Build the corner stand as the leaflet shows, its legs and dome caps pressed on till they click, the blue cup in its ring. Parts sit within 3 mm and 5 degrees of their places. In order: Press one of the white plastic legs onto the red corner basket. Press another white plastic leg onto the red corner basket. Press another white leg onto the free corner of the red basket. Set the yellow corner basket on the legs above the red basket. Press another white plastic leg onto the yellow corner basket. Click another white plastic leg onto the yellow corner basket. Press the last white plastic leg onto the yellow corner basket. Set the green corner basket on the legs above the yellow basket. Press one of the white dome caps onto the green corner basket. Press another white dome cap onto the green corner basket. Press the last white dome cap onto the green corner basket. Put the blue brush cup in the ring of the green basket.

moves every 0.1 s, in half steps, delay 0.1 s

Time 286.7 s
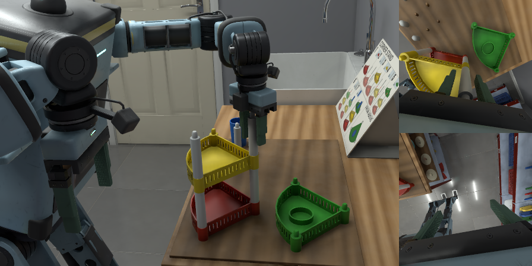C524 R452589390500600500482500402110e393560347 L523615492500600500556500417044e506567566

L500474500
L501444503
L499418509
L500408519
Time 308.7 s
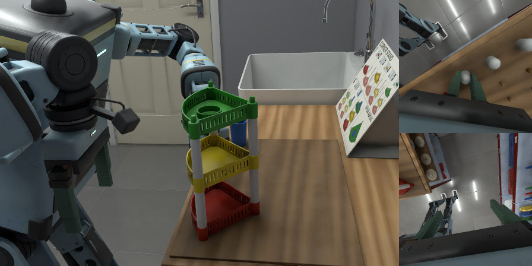C524 R452589390500600500482500402110e393560347 L497664545501600502582498557021e478583614

hold
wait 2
L500470500
L500438500
L500412500e496458514
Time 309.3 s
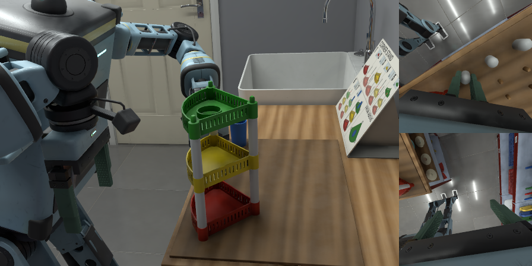C524 R452589390500600500482500402110e393560347 L498660545501600502582498557021e478582615

L498398499e497452512
L500390496
L499390494
L500390493
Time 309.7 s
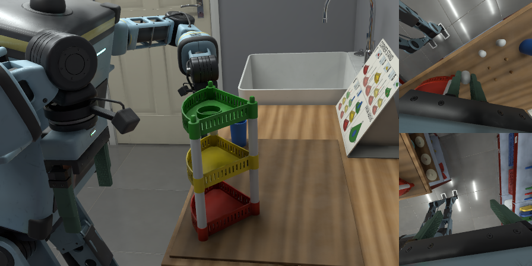C524 R452589390500600500482500402110e393559347 L497637544501600501582498557021e477573617

L499390490
L500390486e516454489
L500390481e521450482
L500392477
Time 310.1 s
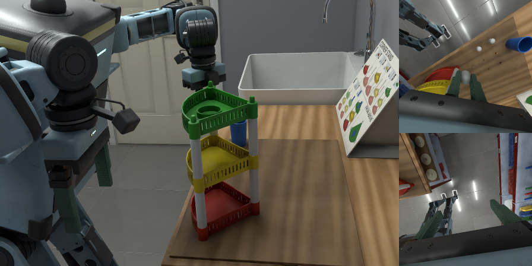C524 R452589390500600500482500402110e393560347 L497613542501600501582499557021e479564617

L499394471
L497398463502500501500
L496402453
L495412436e541442434
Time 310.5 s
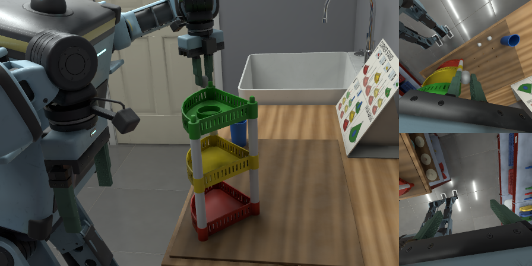C524 R452589390500600500482500402110e393560347 L496587533501600501582499557021e487551607

L495428421
L492456408
L489484397500500500500
L491504390
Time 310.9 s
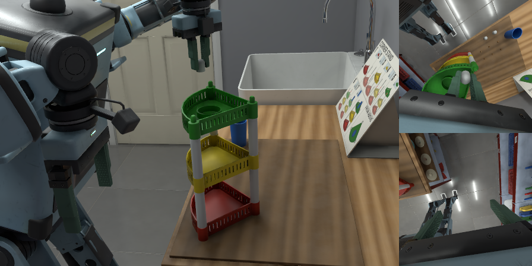C524 R452589390500600500482500402110e393559347 L494577513500600502582499557021e497541587

L491514390e532484395
L491520390e523486394
L491518390
L489516389
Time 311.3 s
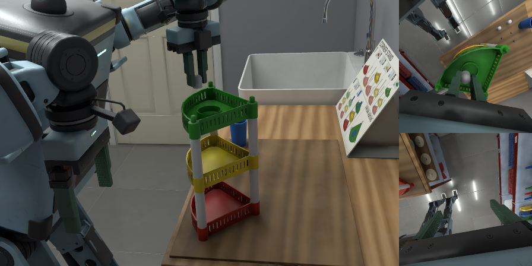C524 R452589390500600500482500402110e393559347 L492580489500600502582499557021e502538563

L490520395
L492516410
L495512433
L498506466
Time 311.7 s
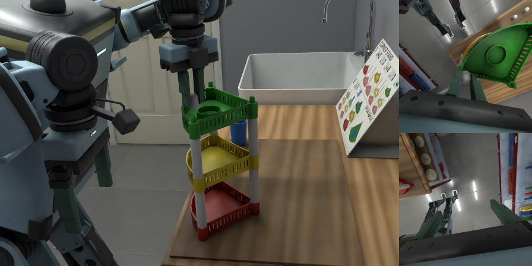C524 R452589390500600500482500402110e393560347 L490583471500600502582499557021e503538547

hold
L502500501500500500500
hold
hold
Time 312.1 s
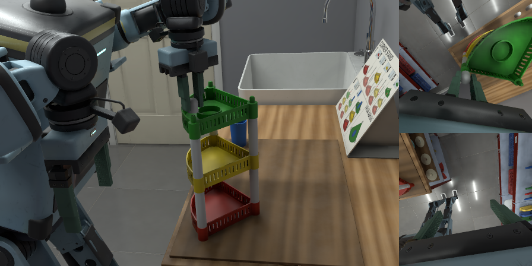C524 R452589390500600500482500402110e393559347 L490583469500600502582499557021e502539543

L500504500498500499500
L499510502496500500500
L499516502
L500518500
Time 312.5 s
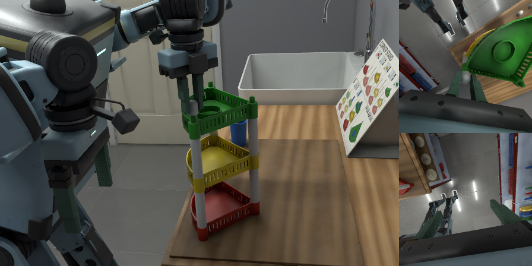C524 R452589390500600500482500402110e393560347 L490585469500600500582500557021e503540544

L500518500
L500518500
L500518500
L500518500
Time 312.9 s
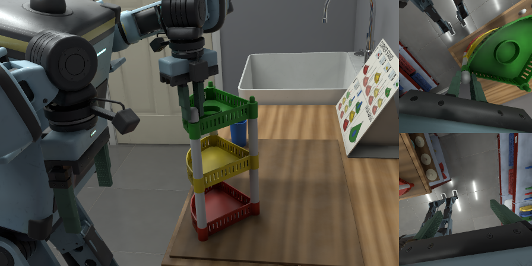C524 R452589390500600500482500402110e393560347 L490589468500600500582500557021e503542544

L500522500
L502526501
L501526503
hold
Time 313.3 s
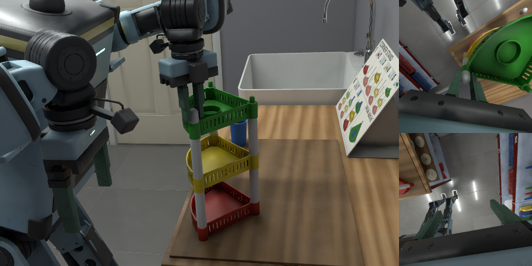C524 R452589390500600500482500402110e393559347 L490589468501600499582500557021e503542544

hold
L501512503
L501502503503502502521
L502500501
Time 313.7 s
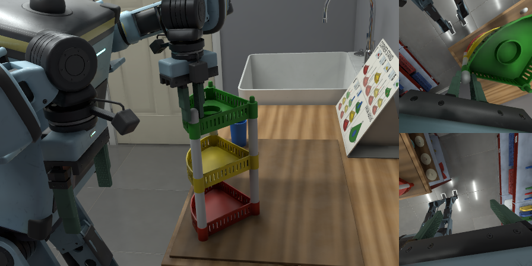C524 R452590390500600500482500402110e393560347 L490589468501600499582500557021e504542544

hold
hold
hold
hold
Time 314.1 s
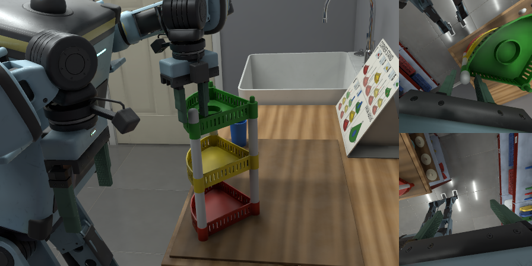C524 R452589390500600500482500402110e393560347 L490589469500600500583500556042e503542544

L500500500
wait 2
L501474506
L507448516
L518448547
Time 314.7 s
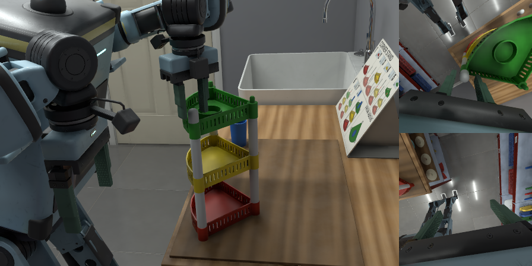C524 R452589390500600500482500402110e393560347 L490585469500600500583500556042e503541544

L528466579
L533484598
L534498604
L530506603e489514604
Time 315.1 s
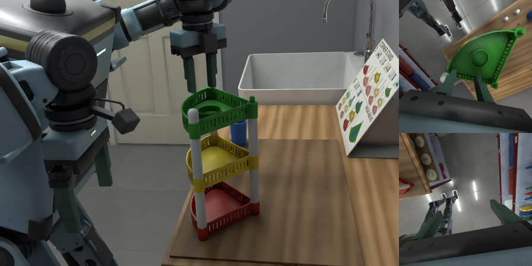C524 R452589390500600500482500402110e393560347 L497579490500600500583500556042e503540565

L527508604e480512603
L521508605
L518506608
L512508609
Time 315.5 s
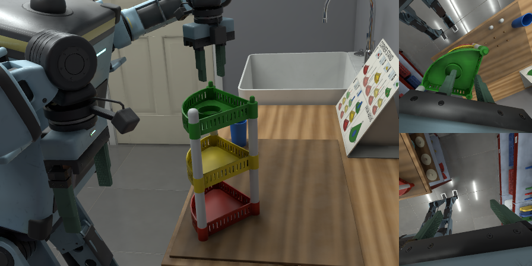C524 R452589390500600500482500402110e393560347 L502580510500600500583500556042e499542582

L508508609
L502516607
L496526604
L494544593
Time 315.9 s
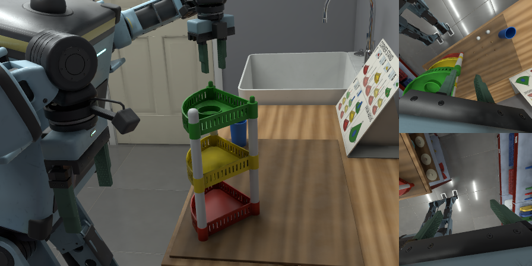C524 R452589390500600500482500402110e393560347 L503583534500600500583500556042e489549604

L493562583
L492580570e437536560
L493590557e442532548
L494596543e451532538
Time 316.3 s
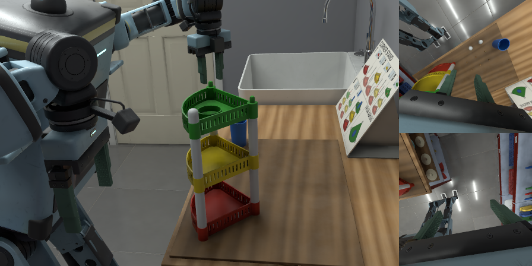C524 R452589390500600500482500402110e393560347 L501598551500600501583500557042e475557620

L495598535
L496606528
L496606521
L497606517
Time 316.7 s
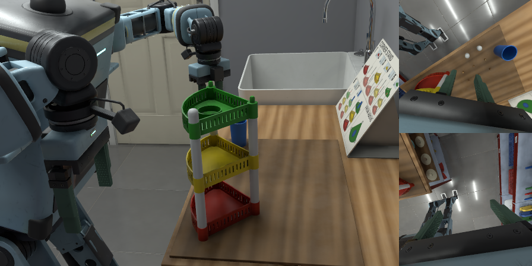C524 R452589390500600500482500402110e393559347 L500621559500600501582499557042e466564626

L497606512
L497608508
L500604504498500499500e509524494
L499586502
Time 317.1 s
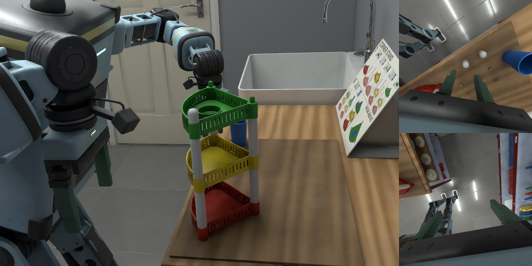C524 R452589390500600500482500402110e393559347 L500644561500600501583499556042e464570626

L500564500
L500534500
L500510500
hold
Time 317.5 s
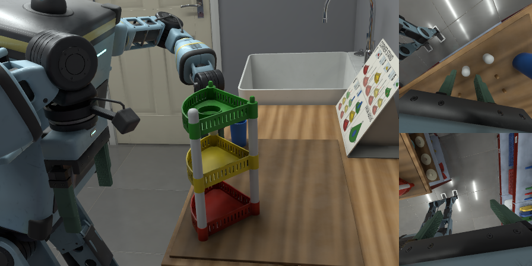C524 R452589390500600500482500402110e393560347 L500656561500600501583499556042e466574625

hold
hold
L502518501500498500500
L502534501
L502540501
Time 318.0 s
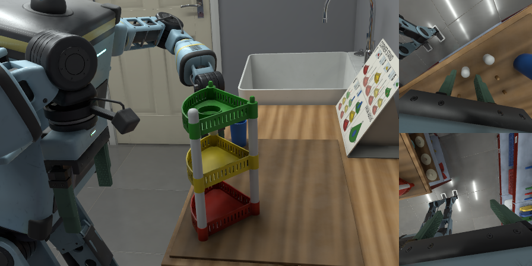C524 R452589390500600500482500402110e393560347 L500658562500600501582499557042e466575625

L500534500
L500520500
hold
L500500500
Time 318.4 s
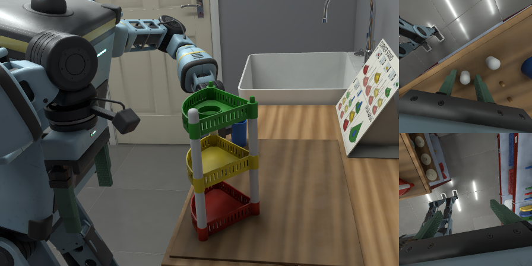C524 R452589390500600500482500402110e393560347 L500664562501600501582499557042e468577623

L500500500500500500460
L500500500500500500460
L500500500500500500465
hold
hold
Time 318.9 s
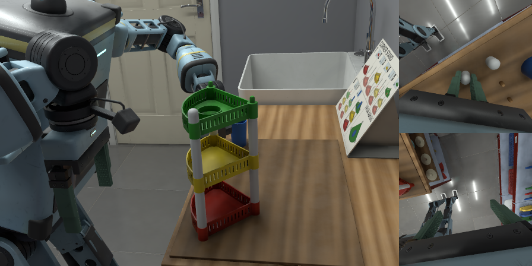C524 R452589390500600500482500402110e393560347 L500664562501600501582499557021e468577623

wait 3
L500472500
L500442500
L501414498
L502400497
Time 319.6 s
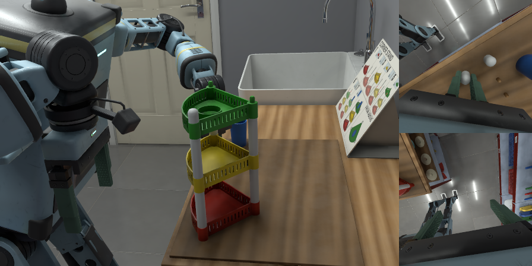C524 R452589390500600500482500402110e393560347 L500658562501600501582499557021e466575625

L503392495
L503392492e498466503
L505394489e506466499
L507394485
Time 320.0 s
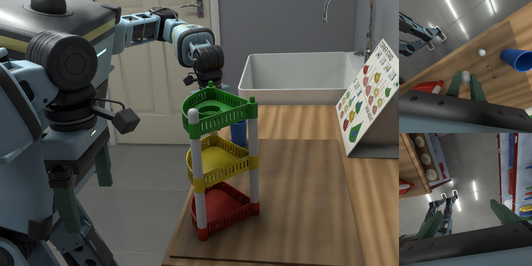C524 R452589390500600500482500402110e393560347 L501635560501600501582499557021e464568627

L508396479
L510396473
L512400465502500501500
L516404456
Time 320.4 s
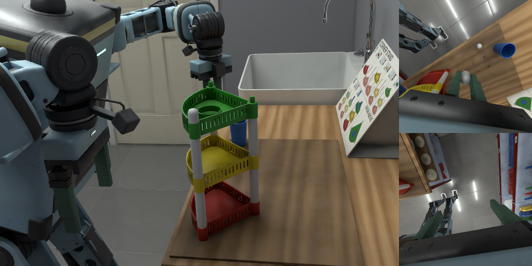C524 R452589390500600500482500402110e393560347 L502609555501600500582499557021e470561623

L521412444e560458450
L525422433
L528440418
L530460406
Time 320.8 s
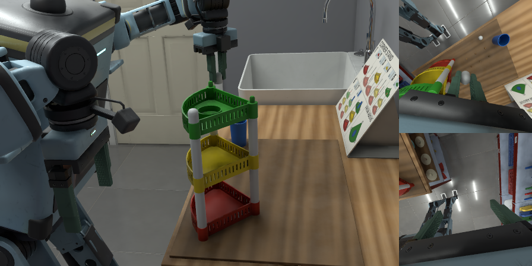C524 R452589390500600500482500402110e393559347 L506592544500600501582500557021e480554614

L534476401
L535486399
L534492396e549480406
L534492396
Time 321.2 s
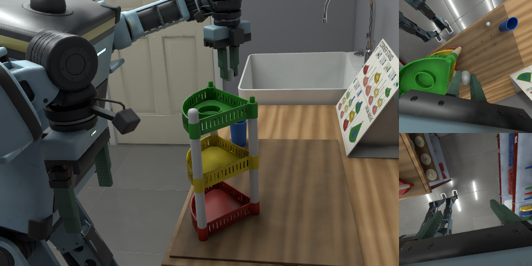C524 R452589390500600500482500402110e393560347 L514585520500600501582500557021e498548589

L536492397
L534490401
L529494416
L522496438
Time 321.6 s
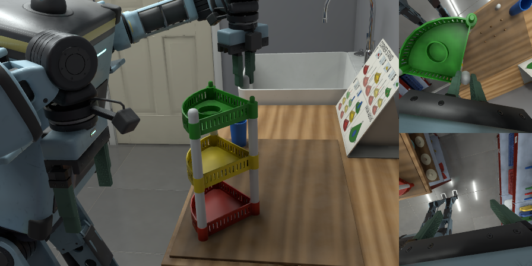C524 R452589390500600500482500402110e393560347 L521584500499600501582500557021e503546573

L511498467
hold
hold
hold
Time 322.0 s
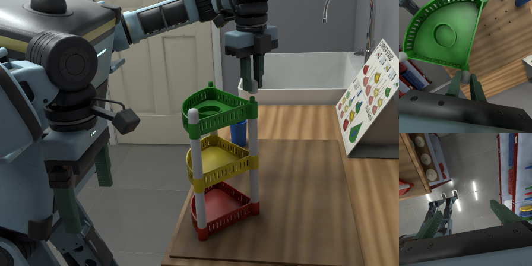C524 R452589390500600500482500402110e393560347 L523583492500600500582500557021e504545564

hold
hold
L499504502499500502500
L496510502497502501500
L497516501
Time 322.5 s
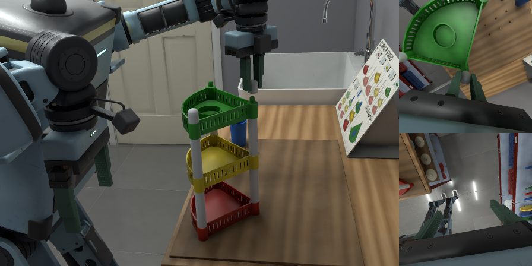C524 R452589390500600500482500402110e393560347 L523584492499600500582501557021e504546565

L498518499
L500520500
L500520500
L500520500
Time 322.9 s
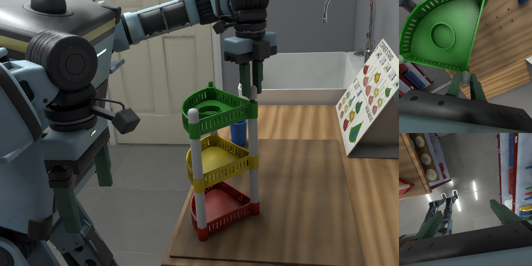C524 R452589390500600500482500402110e393560347 L523588492500600499583501556021e505548566

L500518500
L499520502
L499526502
hold
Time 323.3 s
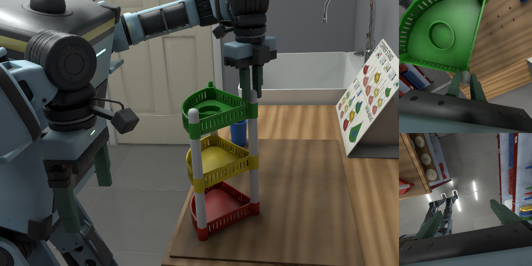C524 R452589390500600500482500402110e393560347 L523589492500600499583501556021e505549566

hold
L499512502
L499502502501500503521
L500500500
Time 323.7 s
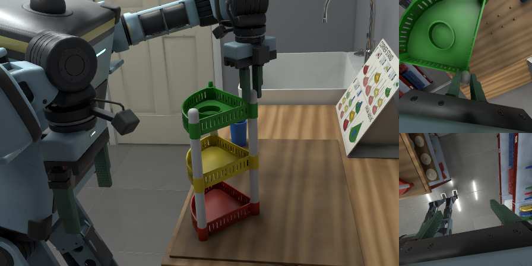C524 R452590390500600500482500402110e393560347 L523589492500600499583501556022e505549566

L500496500
hold
hold
hold
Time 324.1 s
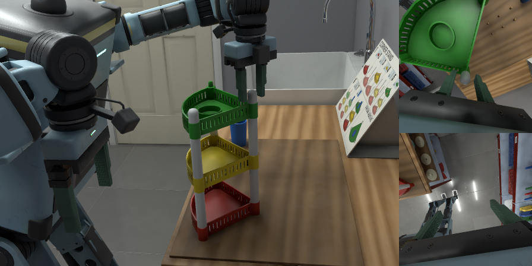C524 R452589390500600500482500402110e393560347 L523589492500600499583501556042e505549566

hold
L500472504500498500500
L498448515500494500500
L489452547500482500500
L480478584502472501500e479484579
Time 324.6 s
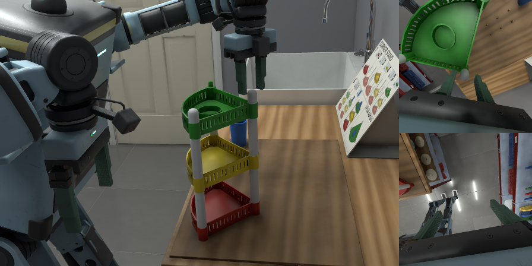C524 R452589390500600500482500402110e393560347 L523583493500600498581501558042e504546567

L477504601502466501500
L476528603500464500500
L476544598500464500500
L477548597502466501500
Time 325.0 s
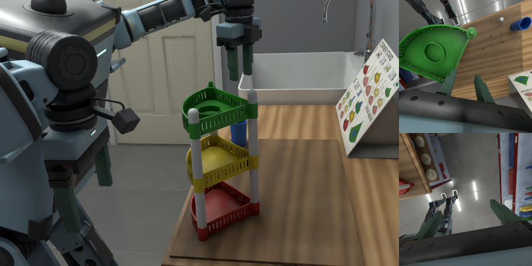C524 R452589390500600500482500402110e393560347 L518583513500600499565501576042e499546586

L477550597502466501500
L477552597502466501500
L477552597502466501500
L477550597500466500500
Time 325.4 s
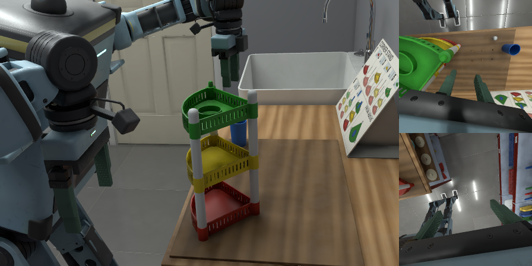C524 R452589390500600500482500402110e393560347 L513594534500600499543500590042e488553606

L477552594500468500500
L479558591502468501500
L480566584502470501500
L482574578500472500500
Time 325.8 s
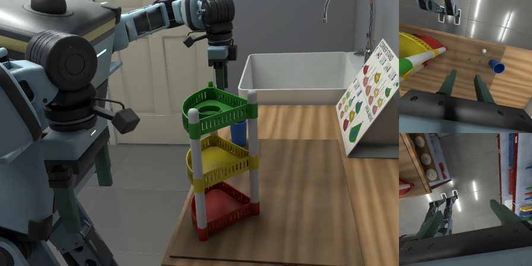C524 R452589390500600500482500402110e393560347 L508606555501600500519500598042e471560622

L484582568500476500500
L486590557500480500500
L489598545500484500500
L492602535500486500500
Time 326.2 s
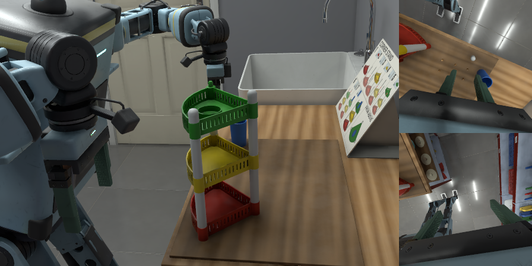C524 R452589390500600500482500402110e393560347 L504624571500600500501500600042e456565631

L494604525500490500500
L496604518500494500500
L496588510500496500500e513514494
L498566503e517508492
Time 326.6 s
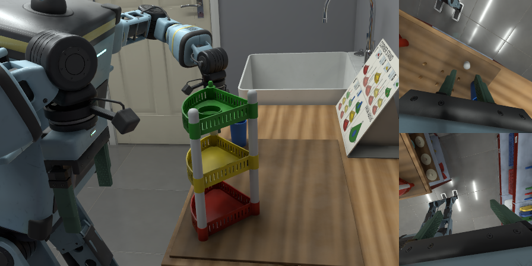C524 R452589390500600500482500402110e393560347 L503647577500600500493500600042e454569631

L500534500
L500510500
hold
hold
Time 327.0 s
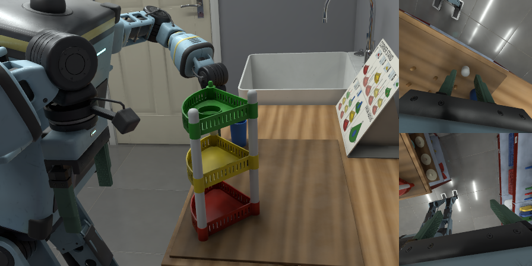C524 R452589390500600500482500402110e393559347 L503656577500600500492500600042e456570630

hold
L500518500
L500536500
L500542500
L500534500501500498500
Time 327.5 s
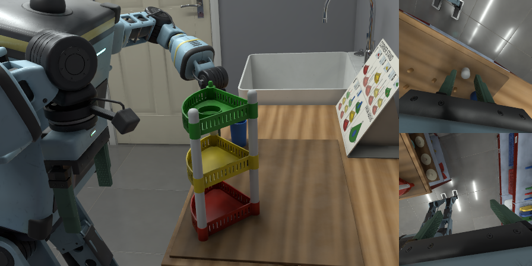C524 R452589390500600500482500402110e393559347 L503660577500600500492500600042e458571630

L500520500
L500506500
hold
L497500501500500500460
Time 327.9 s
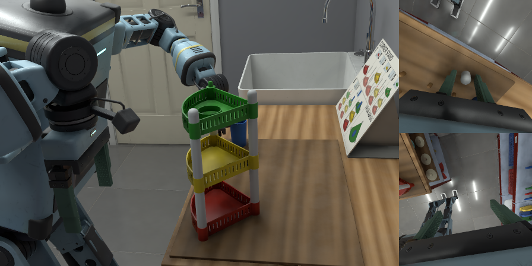C524 R452589390500600500482500402110e393559347 L503664577501600501492499600042e459573629

L499500502500500500460
L500500500500500500465
hold
hold
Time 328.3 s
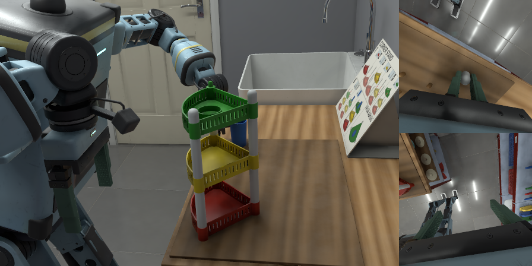C524 R452589390500600500482500402110e393559347 L503664577501600501492499600021e459573629

hold
L500472500
L500442500
L502416497
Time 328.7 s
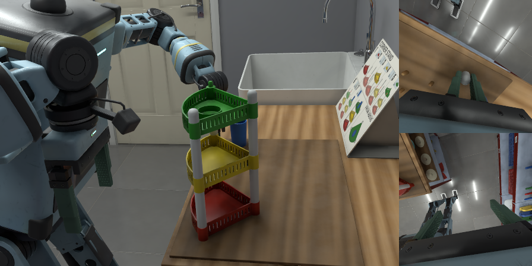C524 R452589390500600500482500402110e393559347 L503660577501600501492499600021e458572629

L503400492
L501394487
L502394482
L504396474
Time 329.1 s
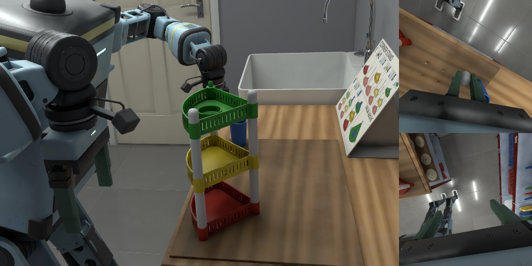C524 R452589390500600500482500402110e393559347 L503639575501600501492499600021e454567632

L504398467
L505400458502500501500e538480484
L507404450e549476479
L507410443e555472473
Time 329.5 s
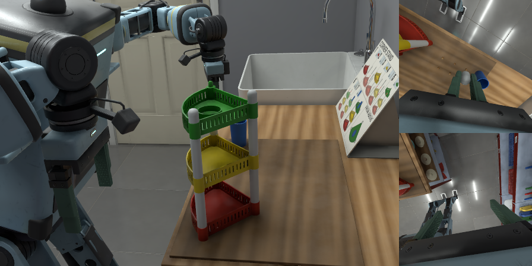C524 R452589390500600500482500402110e393560347 L504616567501600501492499600021e458563630

L504416437e564474462
L501422427e568470455
L498428421
L495428417
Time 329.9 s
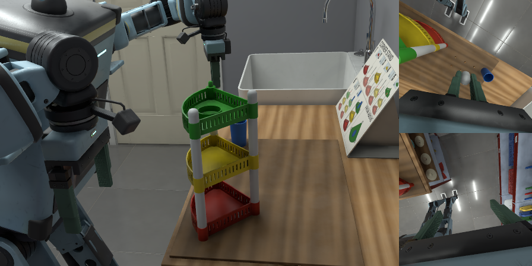C524 R452589390501600500482500402110e393559347 L504595550501600501492499600021e475555619

L490436418
L487438414
L485448415e552454429
L485478429
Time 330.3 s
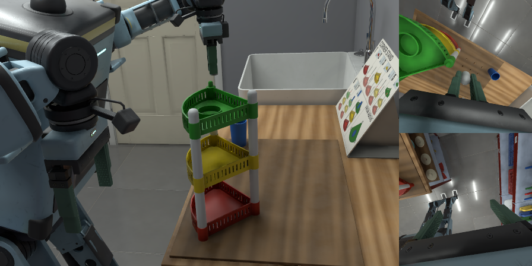C524 R452589390500600500482500402110e393560347 L502582531501600501492500600021e488546604

L487504452
L495510478
L499506494
hold
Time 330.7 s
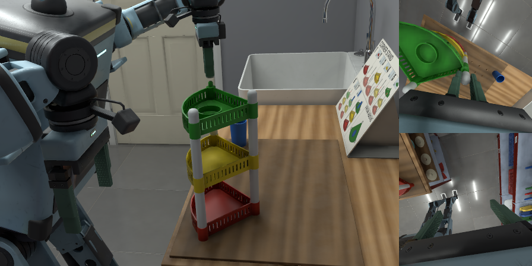C524 R452589390500600500482500402110e393560347 L500583525501600500492500600021e491545599

L500500500
hold
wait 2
L501504498499500502500
L500510496
